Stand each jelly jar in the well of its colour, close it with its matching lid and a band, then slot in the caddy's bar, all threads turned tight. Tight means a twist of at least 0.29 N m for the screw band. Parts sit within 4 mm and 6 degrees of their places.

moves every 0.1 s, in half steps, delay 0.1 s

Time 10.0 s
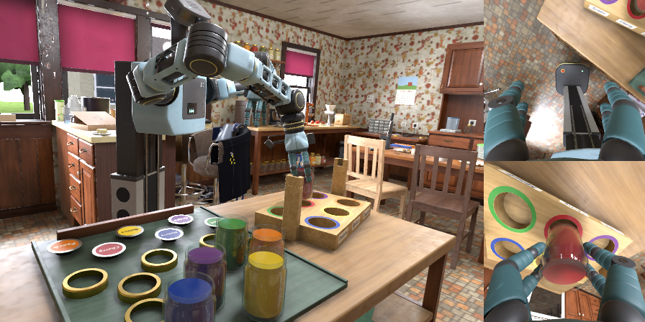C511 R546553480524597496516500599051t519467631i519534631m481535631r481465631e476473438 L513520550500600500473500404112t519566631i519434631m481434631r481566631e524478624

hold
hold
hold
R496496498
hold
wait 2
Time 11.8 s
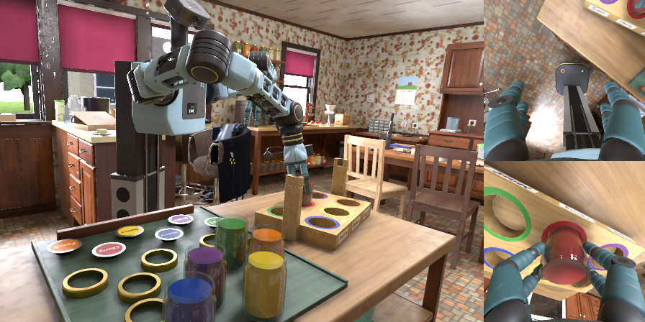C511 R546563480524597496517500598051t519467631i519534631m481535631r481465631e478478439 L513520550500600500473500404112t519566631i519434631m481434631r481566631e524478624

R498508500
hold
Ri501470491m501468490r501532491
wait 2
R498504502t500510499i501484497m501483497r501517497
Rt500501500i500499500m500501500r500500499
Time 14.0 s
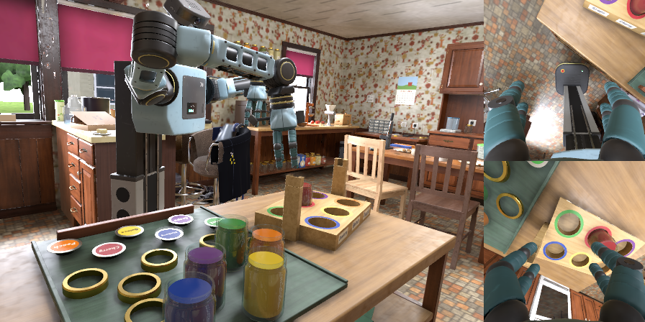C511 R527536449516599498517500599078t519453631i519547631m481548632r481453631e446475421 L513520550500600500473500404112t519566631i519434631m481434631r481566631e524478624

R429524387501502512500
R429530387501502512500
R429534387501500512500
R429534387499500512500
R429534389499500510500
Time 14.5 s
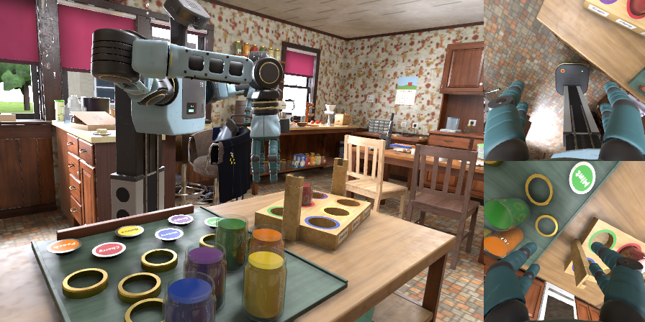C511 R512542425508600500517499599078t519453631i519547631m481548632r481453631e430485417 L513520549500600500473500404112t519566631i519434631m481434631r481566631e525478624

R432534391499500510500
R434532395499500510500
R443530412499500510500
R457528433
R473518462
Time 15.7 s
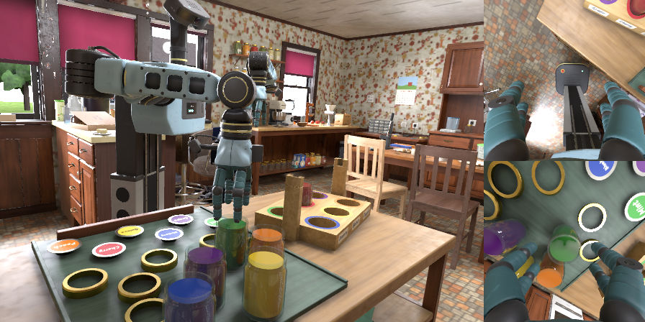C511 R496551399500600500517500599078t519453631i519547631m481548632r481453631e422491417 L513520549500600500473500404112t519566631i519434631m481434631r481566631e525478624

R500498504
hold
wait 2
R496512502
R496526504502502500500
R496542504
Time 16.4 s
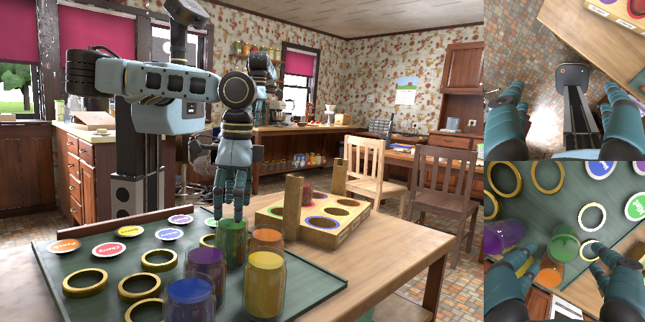C511 R496552400500600500517500599078t519453631i519547631m481548632r481453631e422491417 L513520549500600500473500404112t519566631i519434631m481434631r481566631e525478624

R498548502
R498552502
R498548502
R498538502498500500500
R498526502
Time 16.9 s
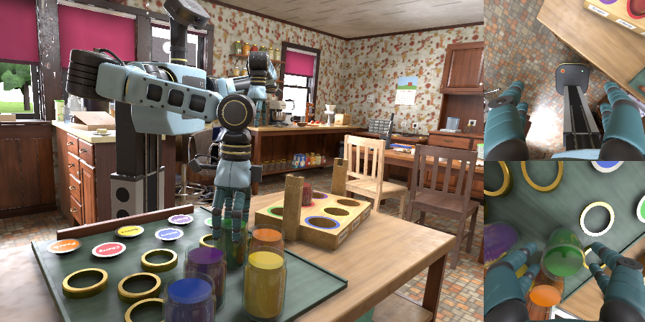C511 R496561400500600501518499598078t519453631i519547631m481548632r481453631e423491417 L513520549500600500473500404112t519566631i519434631m481434631r481566631e525478624

hold
R498504504
hold
hold
R498498502
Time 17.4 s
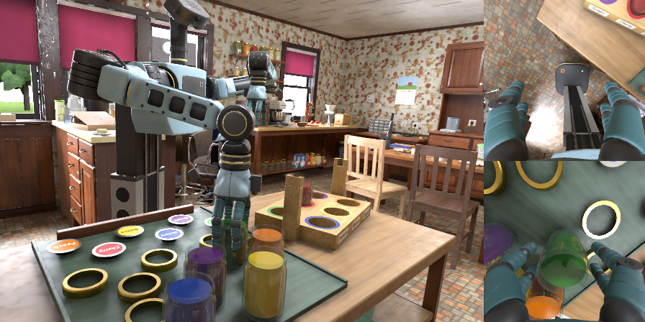C511 R496565400500600500518500598078t519453631i519547631m481548632r481453631e424492417 L513520549500600500473500404112t519566631i519434631m481434631r481566631e525478624

Rt500507500i500495500m500495500r500506500
R498498502500498500500t500513500i500488500m500489500r500512500
R498498502500496500500t500512500r500512500
R498498502500494500500t500512500i500489500m500489500r500512500
R498498502500494500500t500501500i500490500m500489500r500511500
R498498502500494500500t499500500i500499500m500494500r500501500
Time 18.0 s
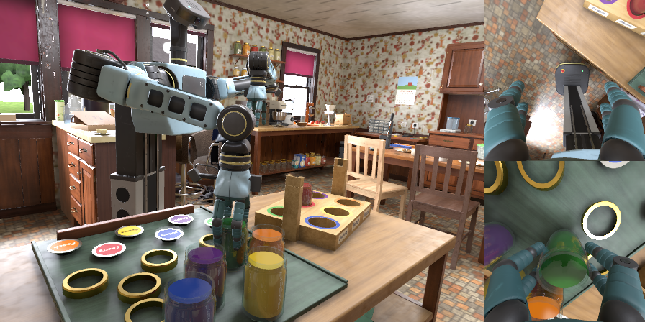C511 R496565400500600500515500599054t519466631i519536631m481537632r481464631e424492417 L513520549500600500473500404112t519566631i519434631m481434631r481566631e525478624

R498498504500494500500t500508499i500487498m500488498r500512498
R498496502t500518496i500475494m500476494r500525494
R498490504t500524494i500466489m500467490r500535489
R499474514500496500500m500467490
R500456532500492500500
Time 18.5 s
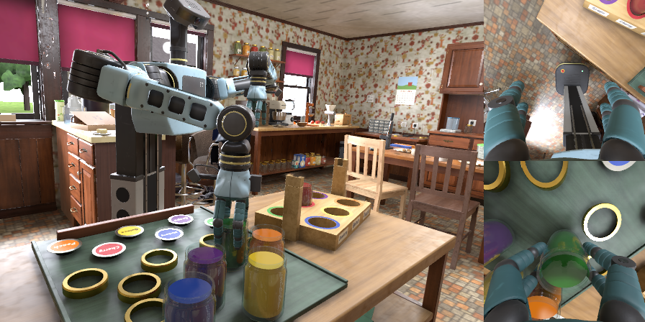C511 R496565400500600500512500599050t519467631i519534631m481535631r481465631e424492417 L513520549500600500473500404112t519566631i519434631m481434631r481566631e525478624

R502434558500484500500
R504418582500476500500
R509406596500470500500
R514406601500468500500
R522414599500468500500
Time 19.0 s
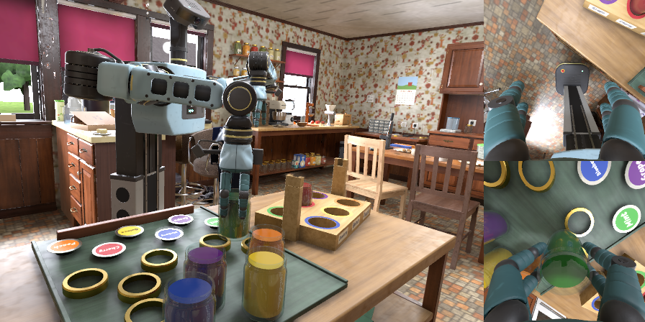C511 R497552412500600500500500600050t519468630i519534631m481535631r481466631e421491417 L513520549500600500473500404112t519566631i519434631m481434631r481566631e524478624

R527426596500468500500
R540444601502464500500
R552464610502460500500
R567480613502456500500
R579490612500456500500
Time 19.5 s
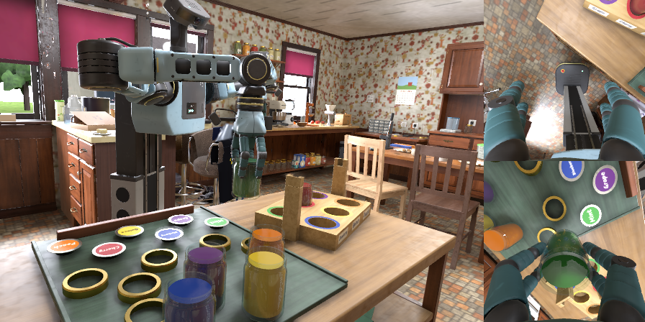C511 R506538435500600500471500596050t519468630i519534631m481535631r481466631e434484417 L513520549500600500473500404112t519566631i519434631m481434631r481566631e525478624

R590498605500456500500
R597504595502458500500
R590512579502462500500e609476542
R577520562502470498500
R549540538500480498500 L496498502
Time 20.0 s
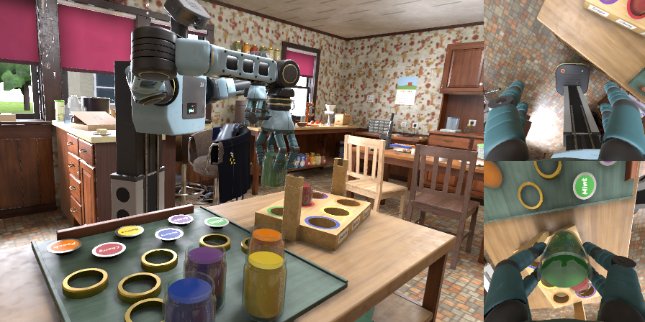C511 R524538453499600500446500584050t519468630i519534631m481535631r481466631e454479422 L513520549500600500473500404112t519566631i519434631m481434631r481566631e525478624

R526558520
R509568507
R500566502
R498544502
R498520502
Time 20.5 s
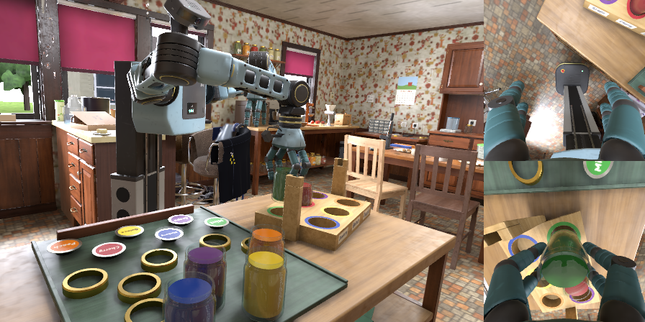C511 R531552458499600499438500579050t519468630i519534631m481535631r481466631e463482426 L513520549500600500473500404112t519566631i519434631m481434631r481566631e524478624

hold
hold
hold
R500504500
R500512498
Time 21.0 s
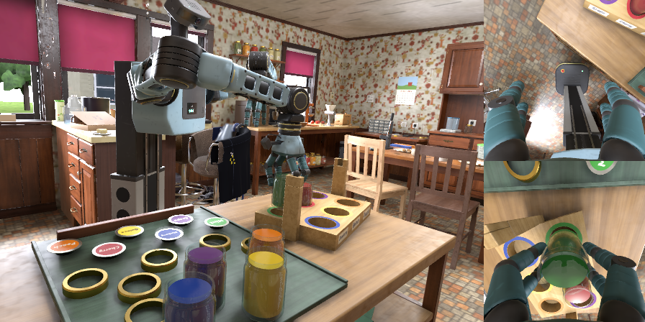C511 R531554458500600500438500579050t519468630i519534631m481535631r481466631e463482426 L513520550500600500473500404112t519566631i519434631m481434631r481566631e524478624

R500518500
R498520500
R498524502
R498526502
R498528502
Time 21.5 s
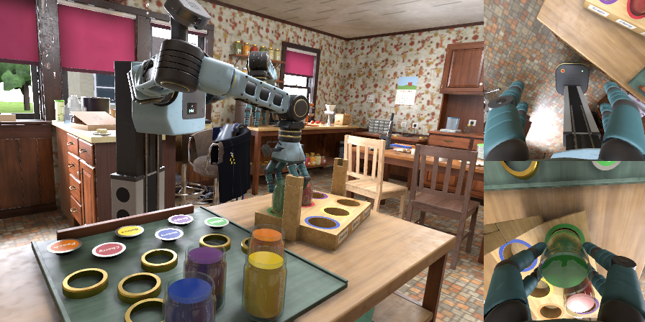C511 R531559458500600500439500579050t519468630i519534631m481535631r481466631e464484426 L513520550500600500473500404112t519566631i519434631m481434631r481566631e525478624

R498532500
R498524502
R498516502
R498508502
hold
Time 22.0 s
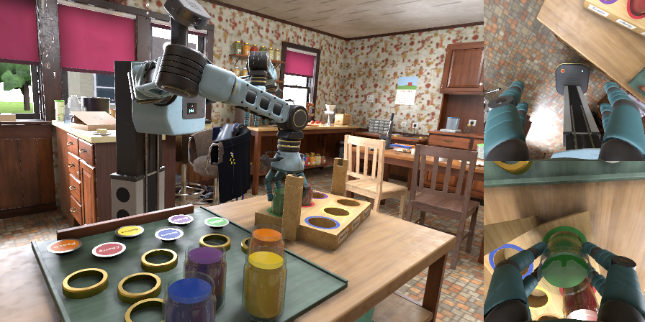C511 R531564458500600500438500579050t519468630i519534631m481535631r481466631e465487426 L513520549500600500473500404112t519566631i519434631m481434631r481566631e525478624

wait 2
R498504502t499516497i500474493m500474494r500525494
Rt500505499i500491499m500491499r500509499
R498502502t500499500i500501500m500501500r500499500
R498494502t500497500i500503500m500503500r500497500
R498474502t500496500i500505500m500505500r500496500
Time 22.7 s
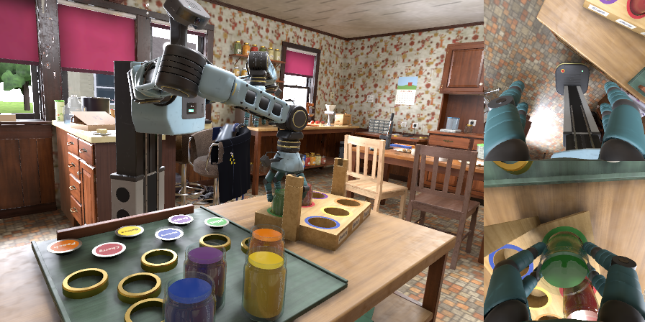C511 R531565458500600500439500579052t519466630i519535631m481536631r481464631e465487426 L513520550500600500473500404112t519566631i519434631m481434631r481566631e525478624

R498448502t500486500i500514500m500514500r500487500e492474499
R498412502t499485500i500512500m500512500
R496388500t499491501i500508500m500507500r500492500
R496382496502498500500r500498500
R495392486502496498500t500502500m500499500
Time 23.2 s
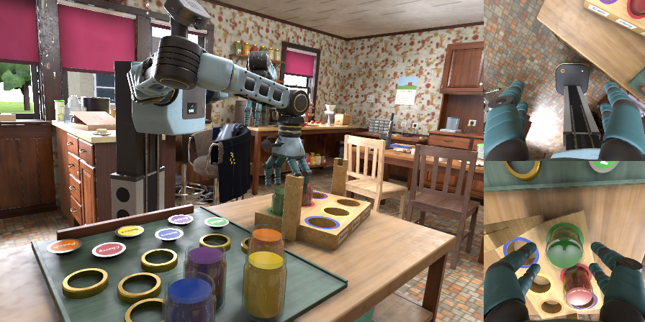C511 R531549458500600500439501579080t519451631i519547631m481548632r481452631e462480426 L513520550500600500473500404112t519566631i519434631m481434631r481566631e525478624

R489414457506492496500
R480432423507488491500
R470456392511482489500
R465472376513478487500
R462492369513478487500
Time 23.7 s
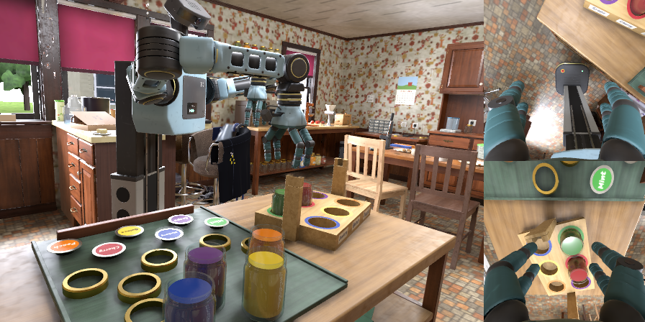C511 R528533444506600506432500573078t519453631i519547631m481547632r481452631e448480420 L513520550500600500473500404112t519566631i519434631m481434631r481566631e524478624

R464506368513478487500
R464526370513478487500e447526486
R466540372513478489500e461518493
R466550374513478489500
R467552376513480489500
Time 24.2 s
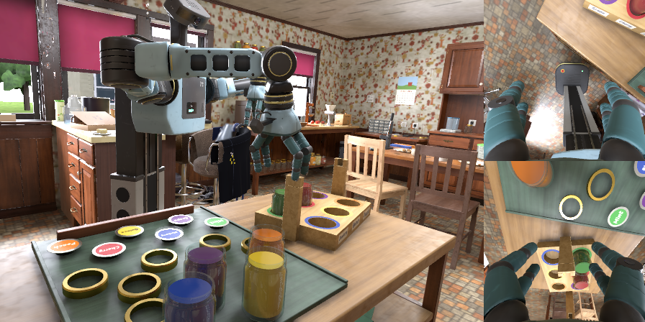C511 R521536419513598517422499562078t519453631i519547631m481547632r481452631e438485417 L513520549500600500473500404112t519566631i519434631m481434631r481566631e525478624

R467554380513480489500
R469552386511480489500
R475546404509484491500
R480538427506488494500
R489524461
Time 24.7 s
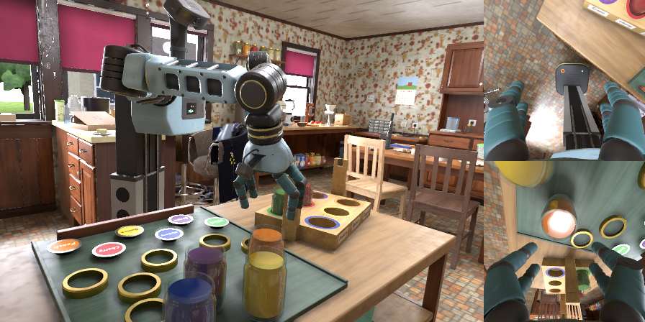C511 R514547393517594530413499550078t519453631i519547631m481547632r481452631e440489417 L513520549500600500473500404112t519566631i519434631m481434631r481566631e524478624

R495510484500496498500
hold
hold
hold
R500512502
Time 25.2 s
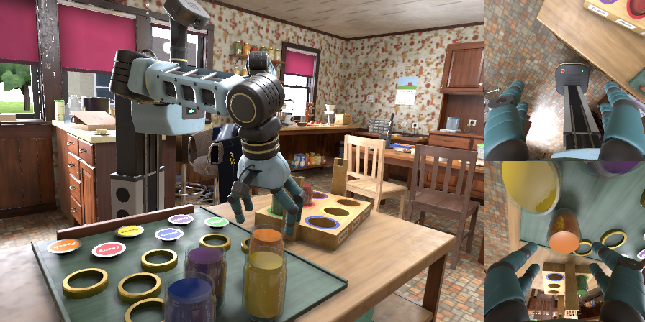C511 R513551387517593532412500547078t519453631i519547631m481547632r481452631e444491418 L513520549500600500473500404112t519566631i519434631m481434631r481566631e524478624

R500526502
R500542502
R498550504
R498552504
R498548504
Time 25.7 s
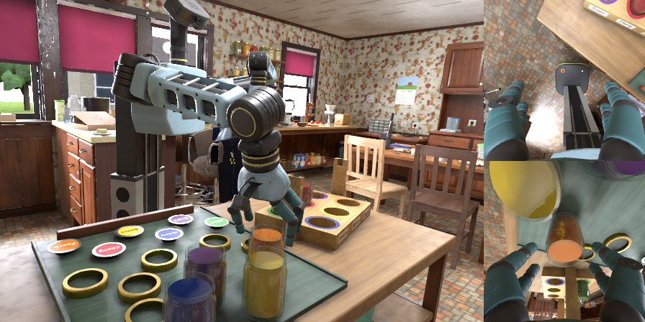C511 R513558387517593532412500547078t519453631i519547631m481547632r481452631e446493418 L513520549500600500473500404112t519566631i519434631m481434631r481566631e524478624

R498536502
R498526502
hold
hold
hold
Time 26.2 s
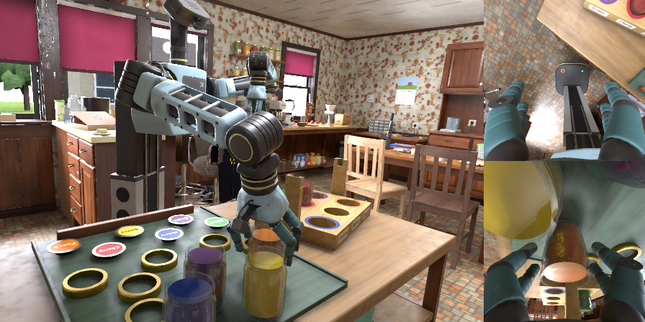C511 R513565387517593532412500547078t519453631i519547631m481547632r481452631e447496419 L513520549500600500473500404112t519566631i519434631m481434631r481566631e524478624

R496498504
hold
hold
R498498502500502502500t500506500i500495500m500496500r500506500
R498498502500504502500t500513500i500489500m500489500r500512500
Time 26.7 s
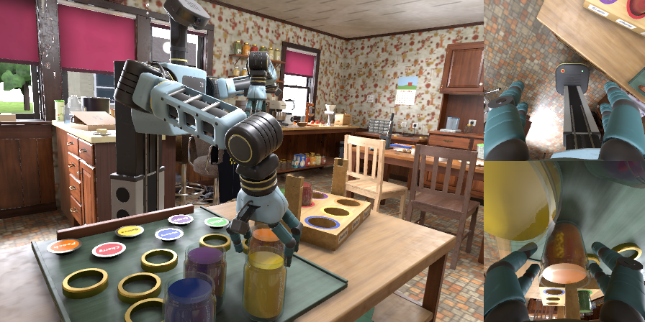C511 R513565387517593532412500547076t519454631i519547631m481547632r481453631e447496419 L513520549500600500473500404112t519566631i519434631m481434631r481566631e524478624

R498498502500506500500i500489500
R498498504500506500500t500512500i500489500m500489500r500512500
R498498504500506500500t500505500i500489500m500489500r500511500
R498496504500506500500i500494499m500495499r500505499
R498494502t500512498i500481497m500481497r500516497
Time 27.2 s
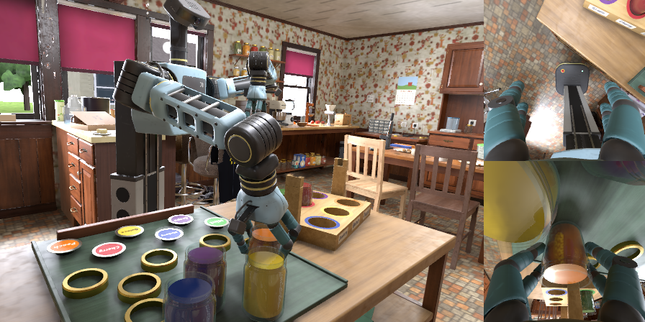C511 R513565387518593531414499551055t519465631i519537632m481537632r481465631e446495418 L513520549500600500473500404112t519566631i519434631m481434631r481566631e524478624

R500490504t500521495i500469492m500469492r500529492
R509476509498502500500t500523494i500466490m500466490r500532490
R522458522498504500500
R546446545500508500500
R569440565500512498500
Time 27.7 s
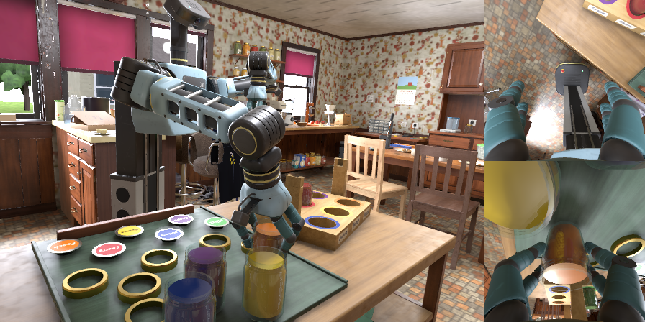C511 R516560390518594530415499553052t519467631i519535631m481536631r481467631e445493418 L513520549500600500473500404112t519566631i519434631m481434631r481566631e524479624

R584440580500516498500
R591442585500516500500e541474513
R589442590500518500500e545472515
R587444594500516500500e552474518
R586448598500518498500e550474520
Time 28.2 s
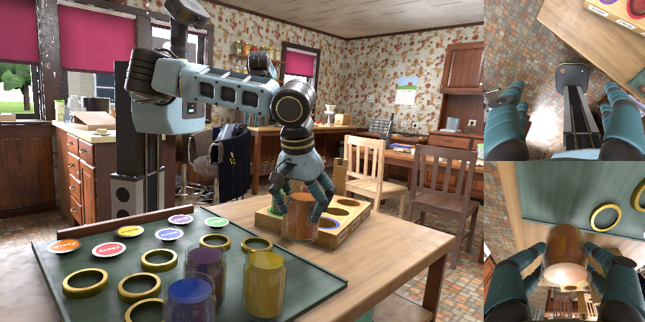C511 R536549407522594527423500563052t519467631i519535631m481536631r481467631e452488420 L513520549500600500473500404112t519566631i519434631m481434631r481566631e524478624

R584452602502518498500
R582466604502518498500
R580480608502518500500
R579494610500518500500
R577504615500518498500
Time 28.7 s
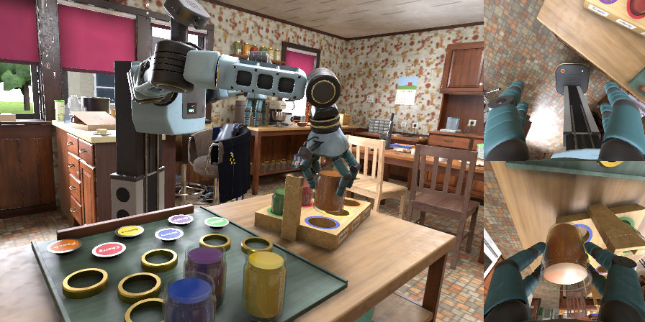C511 R553543427525593525431499572052t519467631i519535631m481536631r481467631e462485425 L513520549500600500473500404112t519566631i519434631m481434631r481566631e525478624

R573512615500518498500
R571516617500518498500
R565516619500518498500
R563516622500518498500
R560516624500518498500e568502573
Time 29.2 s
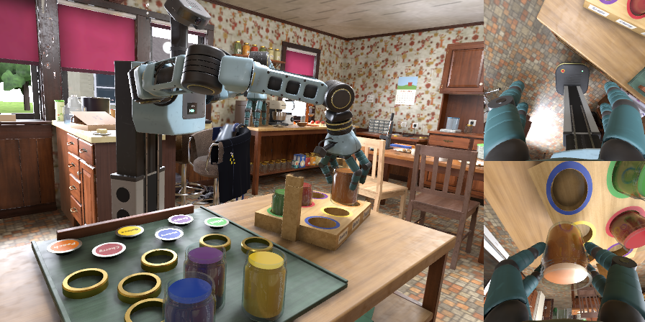C511 R571547454529593521442500582052t519467631i519535631m481536631r481467631e478484437 L513520549500600500473500404112t519566631i519434631m481434631r481566631e525478624

R558516624500518500500e566506583
R552516624500518500500e563510587
R547516619500518498500e559512590
R536520600500514498500
R526518574500512498500
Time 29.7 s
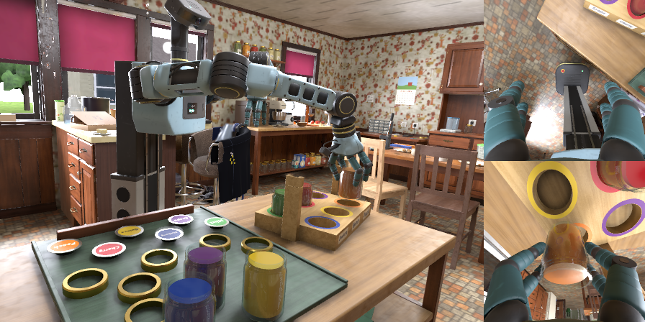C511 R583551480531594517454500589052t519467631i519535631m481536631r481467631e491486455 L513520550500600500473500404112t519566631i519434631m481434631r481566631e525478624

R511514541
R503506518
hold
hold
hold
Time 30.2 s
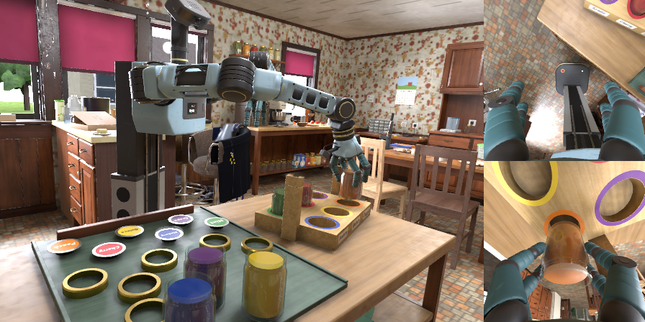C511 R585554485532593515456500590052t519467631i519535631m481536631r481467631e493487460 L513520550500600500473500404112t519566631i519434631m481434631r481566631e524478624

hold
hold
R494494498
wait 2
R494496498
hold
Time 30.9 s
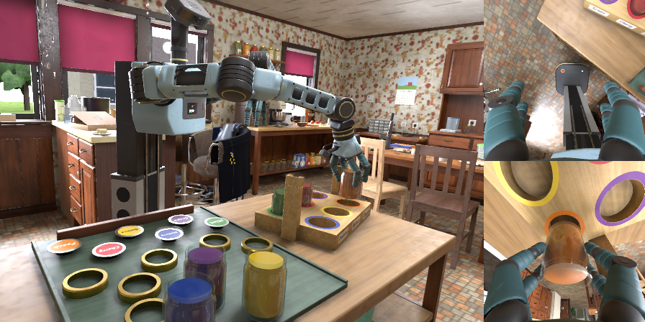C511 R585554485532593516456500590052t519467631i519535631m481536631r481467631e493487459 L513520550500600500473500404112t519566631i519434631m481434631r481566631e524478624

hold
hold
R496504500
R496512498
R496518498
R496520498
